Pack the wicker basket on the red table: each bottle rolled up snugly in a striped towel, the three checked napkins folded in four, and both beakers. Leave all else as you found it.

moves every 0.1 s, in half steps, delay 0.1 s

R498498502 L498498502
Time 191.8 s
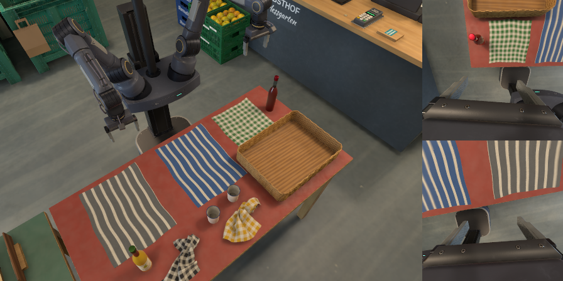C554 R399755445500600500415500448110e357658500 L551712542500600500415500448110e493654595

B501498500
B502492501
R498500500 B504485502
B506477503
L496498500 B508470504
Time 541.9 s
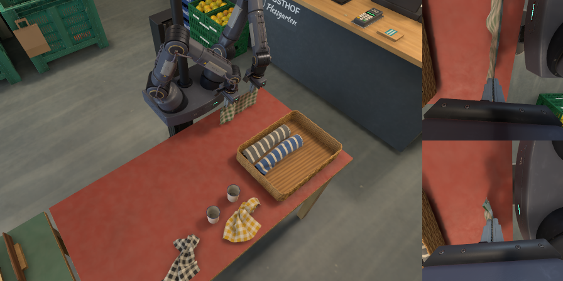C554 R517769504491599512440486579002e465659485 L552769531491599511440486579002e545656579

R492502503 L497500506502500500500
R489502509502500502500 L493502511504500500500
R484504516 L488504519504500500500
R479506522504500504500 L483506522506500503500
R477508526506500505500 L481506526506500503500
R477508528506500505500 L479506530506502503500
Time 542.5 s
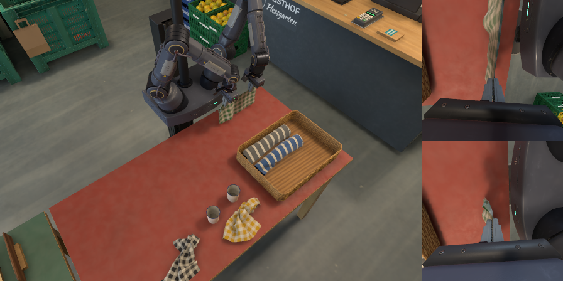C554 R514770508489598514440482578002e465658486 L549770535489598514440482578002e544656580

R475508529506500505500 L479508530508502503500
R477508528506500505500 L479508526508500505500
R484512518505500507500 L484512518508500505500
R489516509505500507500 L493516511508500503500
R498522500508500505500 L500520500506500505500
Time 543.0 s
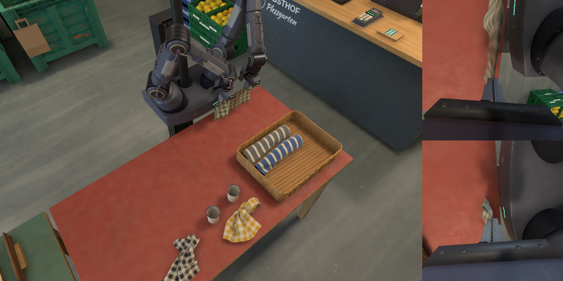C554 R510773515485597519441476577002e468659486 L544773541485597520442475577002e546656578

R503524490508500505500 L505524491506500505500
R508526485506500505500 L510526487508500503500
R510526485506500505500 L510526487508500503500
R508526485506500505500 L510524487506500505500
R508526485506500505500 L512524485506500505500
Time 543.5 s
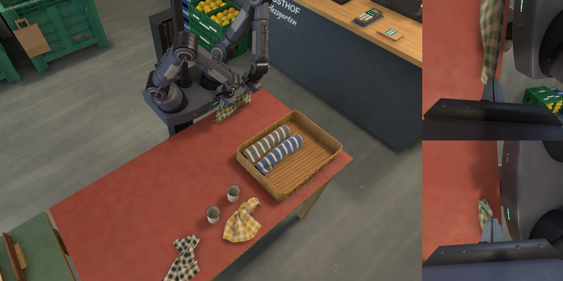C554 R512779512480595525443468576002e475665481 L546780538481595526443468575002e557661568

R510526483506500505500 L512524485506500503500
R510524481506500503500 L512524483506500503500
R510524481506500503500 L512524483506500503500
R510524481506500505500 L512522483506500503500
R510524481504500504500e521530476 L512522483504500502500
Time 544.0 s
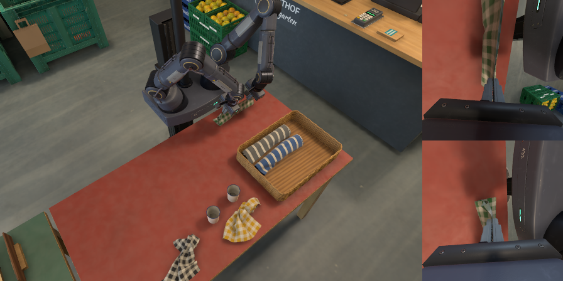C554 R516786507477592530444462574002e482672475 L550787533477592531444461573002e565668558

R510524481504500502500 L512522483504500502500
R510522481506500505500 L512522483506500503500
R510522481 L512520483506500503500
R512520481504500502500 L514520483506500503500
R510518481504500502500 L514518483504500502500
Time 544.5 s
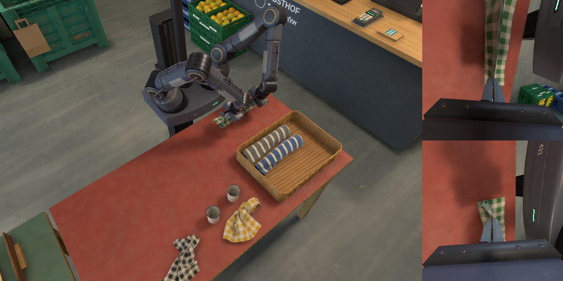C554 R519793502473590534446457572002e487680470 L554793528474590535445456571002e571676550

R510518479504500504500 L512516483504500502500
R510516479504500504500 L512514483504500502500
R510516479504500502500 L512514481504500502500
R510516479504500502500 L514514481504500502500
R510514481 L514514483504500502500
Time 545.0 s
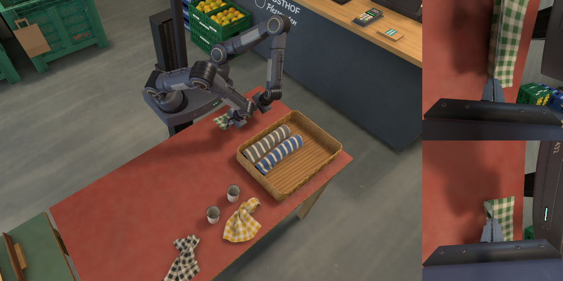C554 R523797497471588538447452570002e490687466 L558798523471587539447452569002e575683545

R510514481502500502500 L512512483
R510512481 L510510485
R508510483 L510508485
R508508483 L510508487
R508506485 L509506489
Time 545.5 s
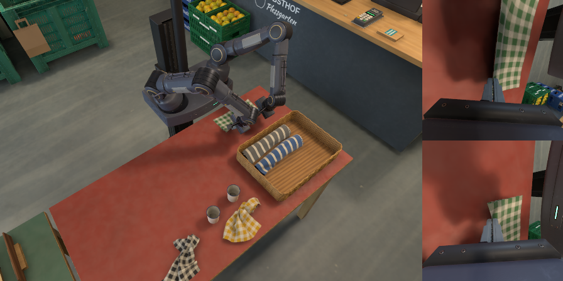C554 R527801492470587540448450569002e492692464 L561801518470587540447450569002e577687541

R503506488 L507502491
R501504492 L505500494
L500500498
L500500502502502500500
L500498502
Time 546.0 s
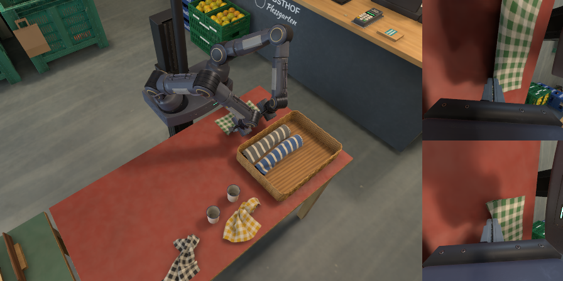C554 R528802490470587540448450569002e493693464 L563802516470587540447450569002e577689540

hold
R496498498500500500514 L498498502500500498514
hold
hold
hold
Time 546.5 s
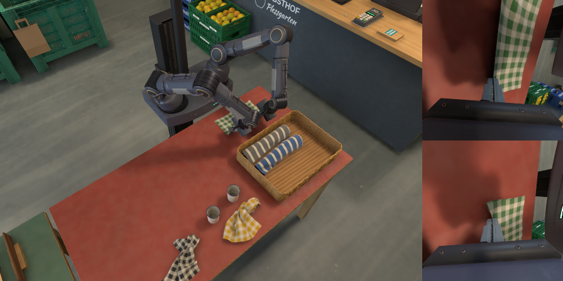C554 R528802490470587540448450569002e493693464 L563802516470586541448450569007e577689539

L498496500
hold
hold
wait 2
R500496500498500500500 L498496498498500500500
R502494498496498498500 L500494496496500498500
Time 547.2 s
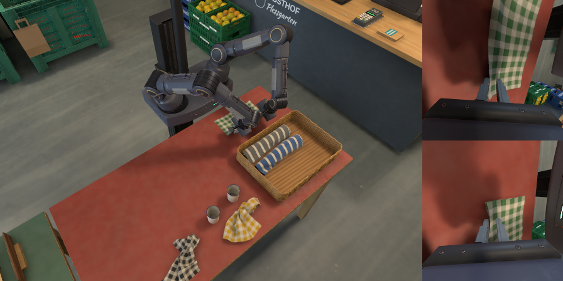C554 R528802490470587540448450569016e493693464 L563802516470586541448450569016e577688540

R505490494494498495500 L503488494494500495500
R503484490492500495500 L503484492492498495500
R498478486491498493500 L501480490489496493500
R490472479491494491500 L501478490489494491500
R477466471489490489500 L498476496489490489500
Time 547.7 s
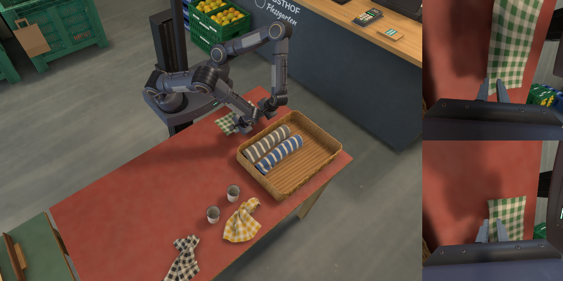C554 R529798487474591533444458571016e490686466 L564798514474591533444458571016e575683544

R464464464489486489500e453456493 L496476498489488489500
R452460458491484487500 L492476503489484489500
R445458454491482487500 L489476505489482489500
R443458455489480489500 L491476507491480487500
R443458453489480489500 L491476507491480487500
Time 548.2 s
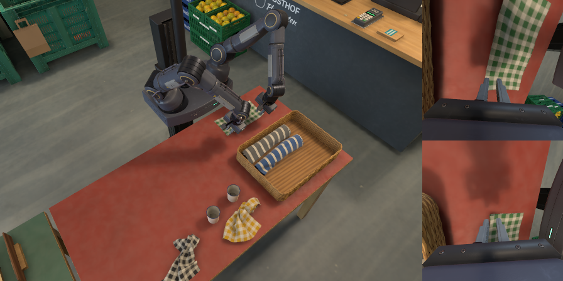C554 R518787476481596521430472565016e473672465 L563792514481596521430472566016e568673551

R443458453491482489500 L491478507489482489500
R441456453491482489500 L491476507489482489500
R443456455489480489500 L491476507491480487500
R445458456489480489500 L491476507491480487500
R445458456491482489500 L493476507491482489500
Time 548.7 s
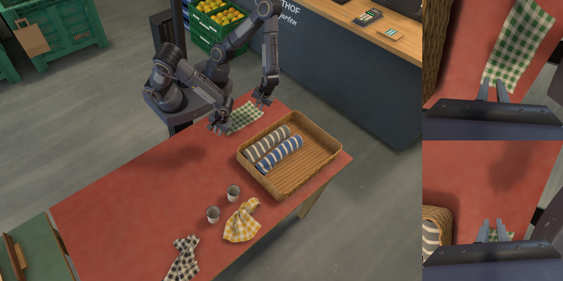C554 R502775463490599509416487553016e451661467 L561786516490599509416487553016e560665559

R444458458491482489500 L493476507491482489500
R450462460491484489500 L493480505491484489500
R459470467493486491500 L493482505493486491500
R472478479494490495500 L497488506495490493500
R481486488496494498500 L498492504496494496500
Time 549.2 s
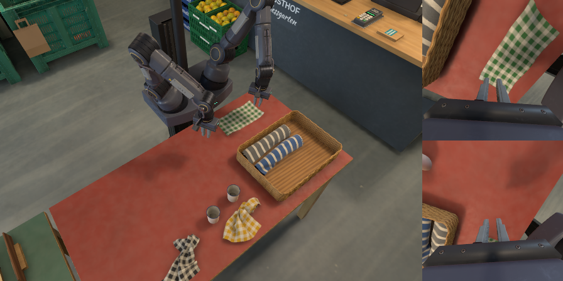C554 R490766452499600501408499540016e433657472 L560780518499600500408498540016e553660565

R491492493
hold
hold
hold
hold
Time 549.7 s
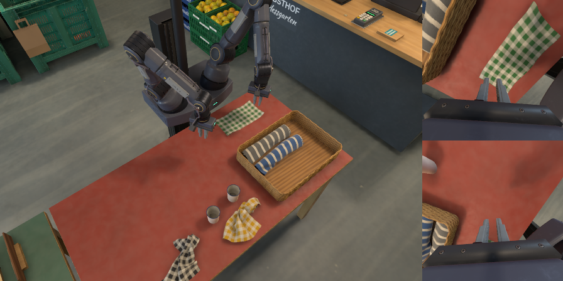C554 R488765451499600500408500539016e432656473 L559780518500600500408500539016e552659566

hold
L496500500500496500524
L492502499500492500500
L488506501500486500500
L484510500500478500500
L480512498500472500500
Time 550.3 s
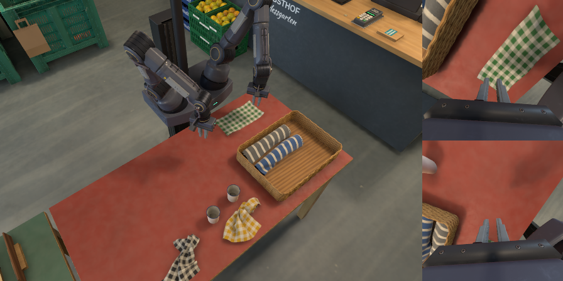C554 R488765451499600500408500539016e432656473 L557781517500600500404500528016e552659564

L476514497500470500500
L474514497500468500500
L474514497500468500500
L474516497500466498500
L474516497500466500500
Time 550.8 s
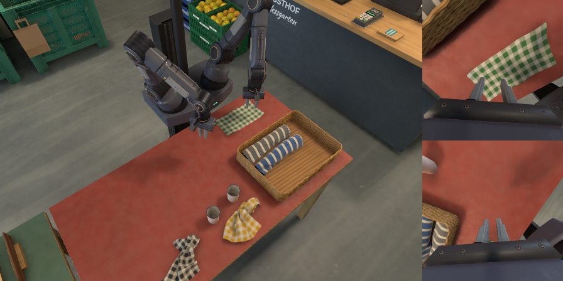C554 R488765451499600500408500539016e432656473 L551786516500600500400500497040e551660556

L476514497500468500500
L476516497500466500500
L474516497500466500500
L472516497500466500500
L474514497498468500500
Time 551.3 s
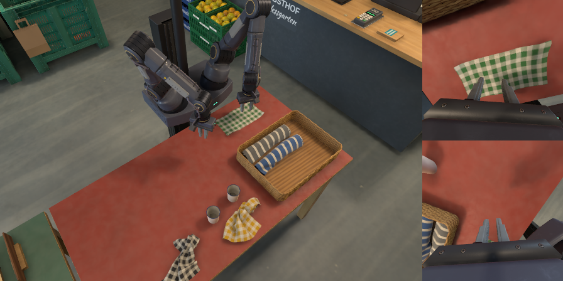C554 R488765451499600500408500539016e432656473 L545790515500600500405500469040e549660549

L476516497498468500500
L476520497500470500500
L480522498500474500500
L484524498500478500500
L488522499500486500500
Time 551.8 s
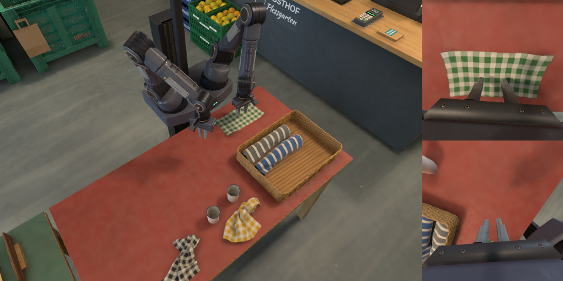C554 R488765451499600500408500539016e432656473 L538796514500600500418500442040e542662535

L494518501500492500500
L498514502
L498508502
hold
hold
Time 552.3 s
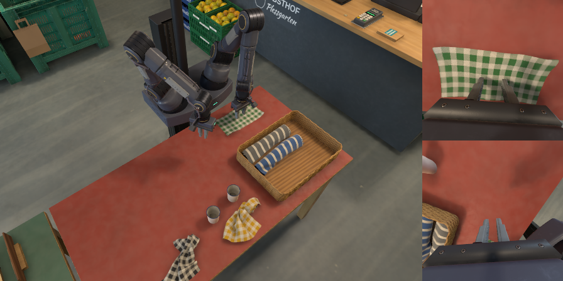C554 R488765451499600500408500539016e432656473 L537800514500600500420500439040e540664530

hold
L500502502
L500508502
L500514500
L500516500
L498512502
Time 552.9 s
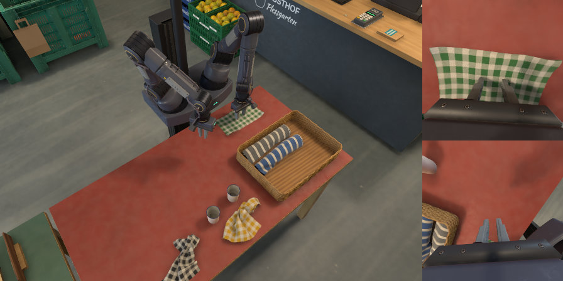C554 R488765451499600500408500539016e432656473 L538802514500600500420500440040e540667526

L498508502
hold
hold
hold
L500500502
L500504502
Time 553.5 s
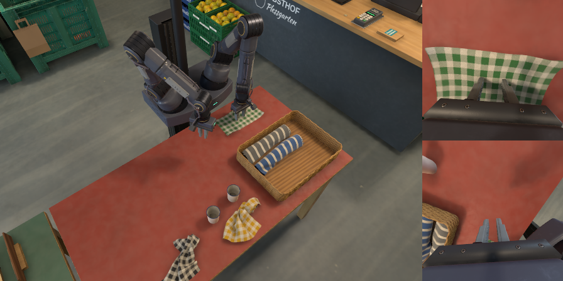C554 R488765451499600500408500539016e432656473 L537804514500600500420500440040e539668524

L500506502
L500504502
L500504502
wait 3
L500506502500500500494
hold
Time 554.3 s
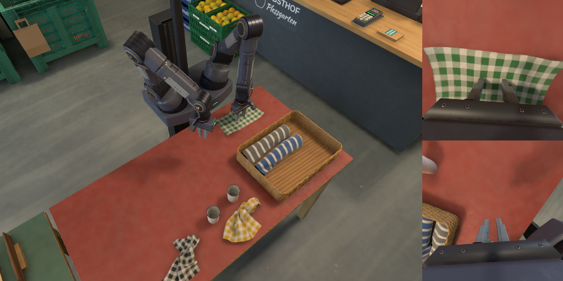C554 R488765451500600500408500539016e432656473 L537804514500600500420500440040e539668523

L500504502500500500494
L500504502500500500494
hold
hold
L500504502500500500494
L500504502500500500494
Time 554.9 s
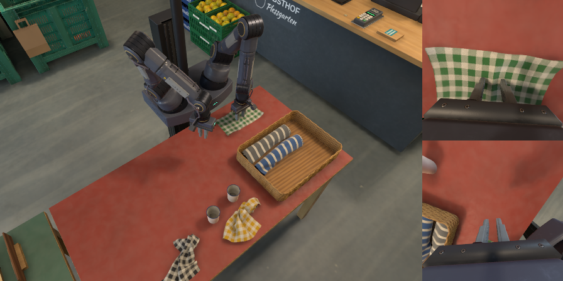C554 R488765451499600500408500539016e432656473 L538804514500600500420500440029e540668523

hold
L500504502500500500494
hold
L500504502500500500494
hold
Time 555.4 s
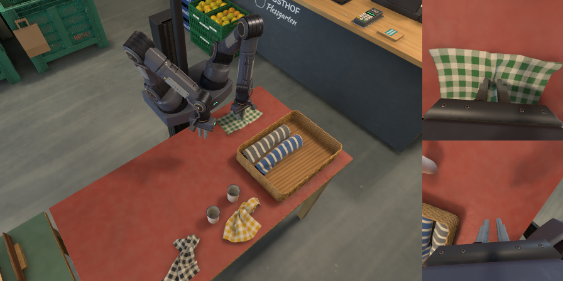C554 R488765451500600500408500539016e432656473 L538804514500600500420500440013e540668523

L498504502500500500495
hold
L500504502500500500497
hold
hold
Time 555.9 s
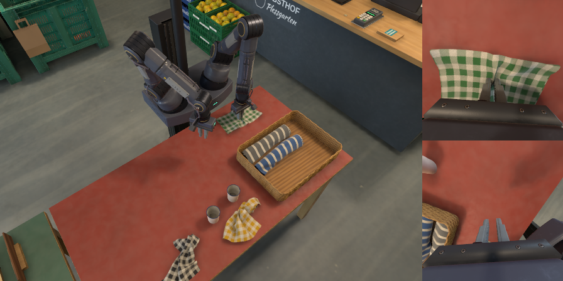C554 R488765451500600500408500539016e432656473 L538804514500600500420500440008e540668523

hold
L500504502500500500497
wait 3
L500496502
L500492502
L500482502500500500497
L500470502
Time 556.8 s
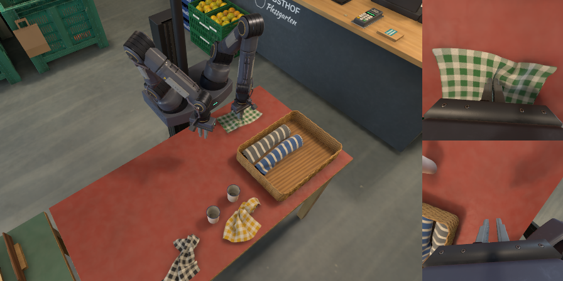C554 R488765451499600500408500539016e432656473 L538803514500600500420500439002e540667525

L500462502
L500458502500500500504
L500454500
L500454500
L500456500
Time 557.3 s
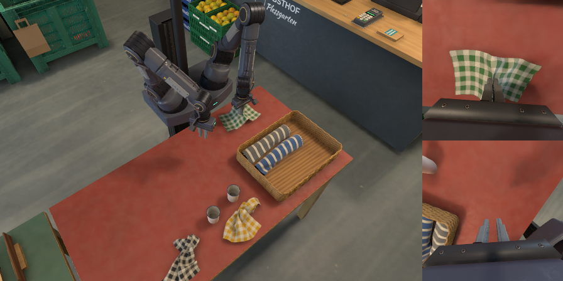C554 R488765451499600500408500539016e432656473 L538792514500600500420500440002e542659542

L500454500
L502454500
L504454500
L506454499
L509450495
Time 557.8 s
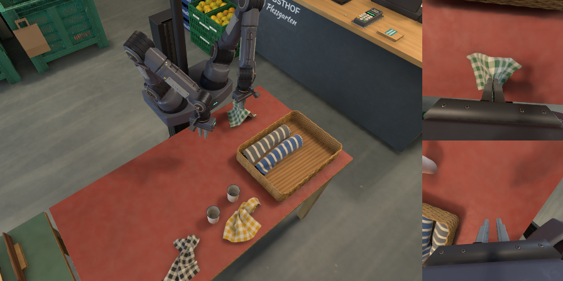C554 R488765451499600500408500539016e432656473 L539779513500600500420500440002e541655558

L511448493
L513448495
L513450495
L513450493
L515450492
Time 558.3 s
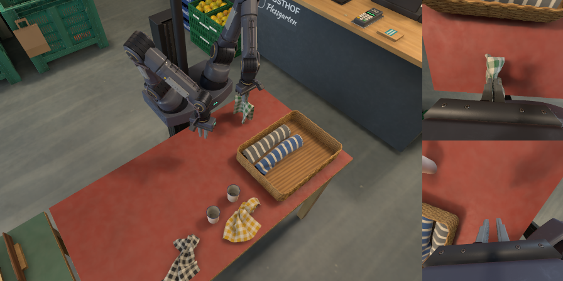C554 R488765451499600500408500539016e432656473 L542765512500600500420500440002e539653570

L519452490
L528456485
L534462480
L543466475
L550470469
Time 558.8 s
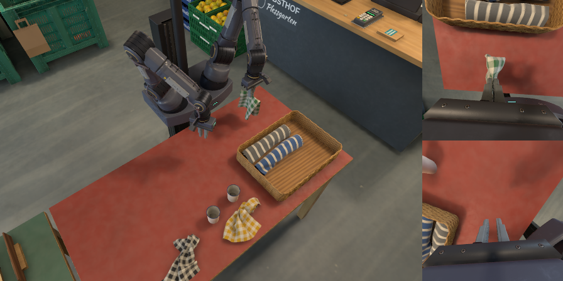C554 R488765451499600500408500539016e432656473 L550753507500600500420500440002e539653572

L556472466
L554474468
L556478466
L556484466
L559488462
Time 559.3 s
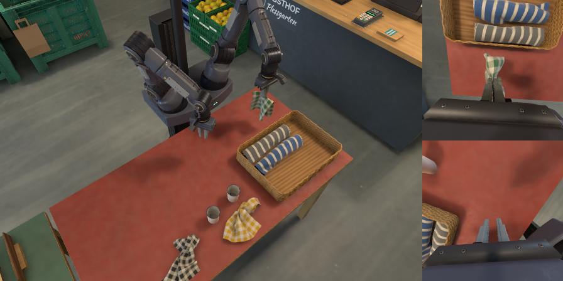C554 R488765451499600500408500539016e432656473 L565747497500600500420500440002e543655563

L559492462
L557496462
L557498462
L559500460500500498500
L559500460
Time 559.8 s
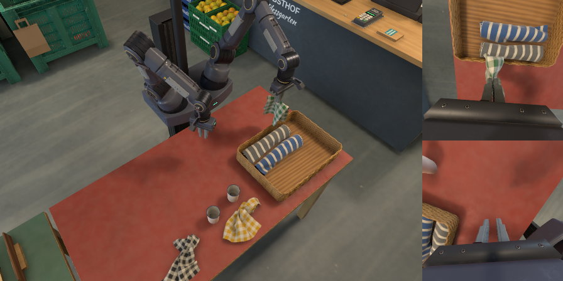C554 R488765451499600500408500539016e432656473 L582745487500600500420500440002e549660551

L557500462
L557498462
L559498460
L557498462
L557500462
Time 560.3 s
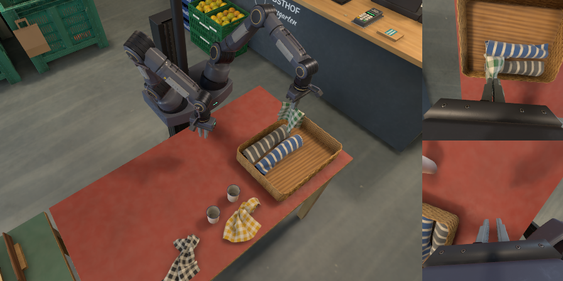C554 R488765451499600500408500539016e432656473 L598745475500600501420500440002e557669537

L555500462
L548500467
L541498472
L530498481
L517498490
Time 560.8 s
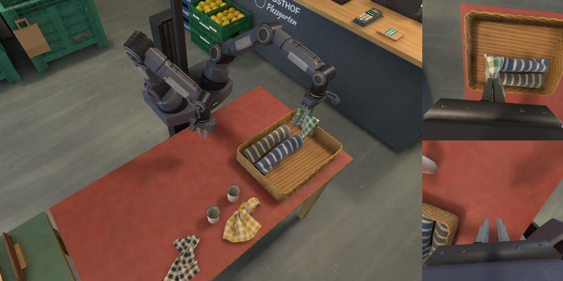C554 R488765451499600500408500539016e432656473 L612745466500600500420500439002e563681527

L508498497
hold
hold
hold
hold
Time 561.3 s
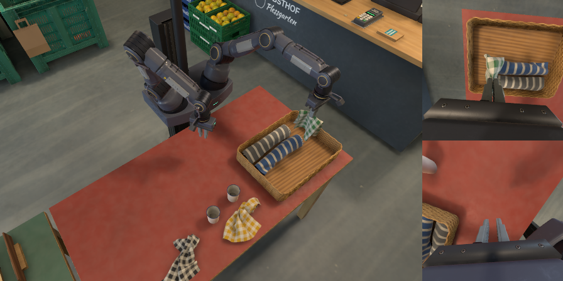C554 R488765451499600500408500539016e432656473 L614745465500600500420500440002e564683526

hold
hold
hold
hold
hold
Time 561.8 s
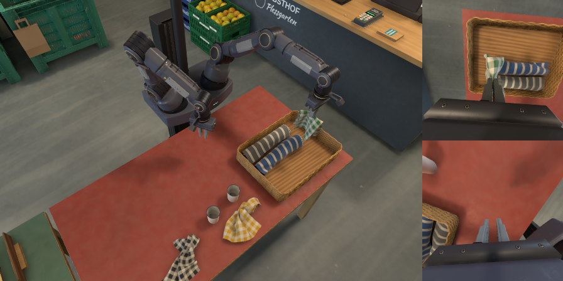C554 R488765451499600500408500539016e432656473 L614745465500600500420500440002e564683526

hold
hold
hold
hold
B506503500
B518509499
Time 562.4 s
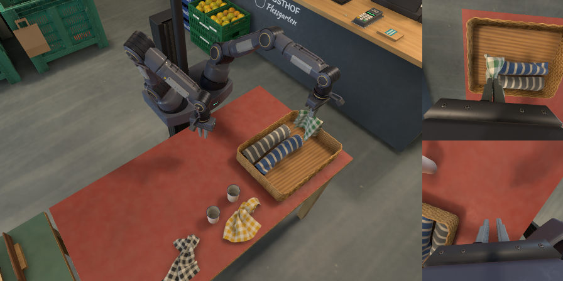C554 R489764451500600500408500539016e433656473 L614745465501600500420501439002e565683525

B531515498
L506506499 B540519497
B543521497
B536518498
B525513499
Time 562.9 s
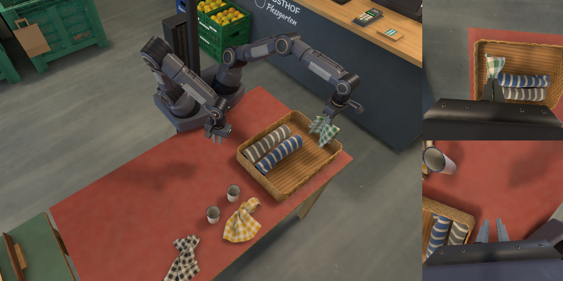C554 R509765440499600500408499540016e452656463 L634746453500600500420500440002e585683514

B510505499
hold
hold
hold
hold
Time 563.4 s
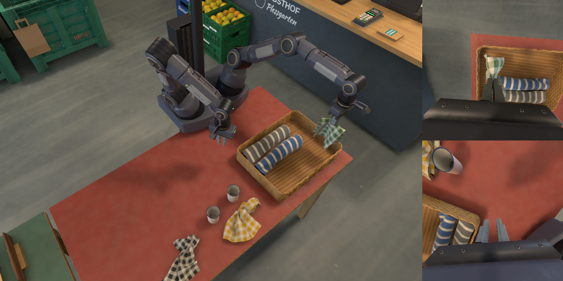C554 R510764439500600500408500540016e454656462 L636745452500600500420501440002e587683513

hold
hold
hold
hold
hold
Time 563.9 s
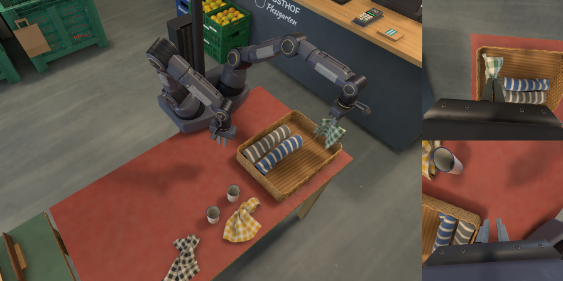C554 R510765439499600500408500540016e454656462 L636745452500600500420500440002e587683513

hold
hold
hold
hold
hold
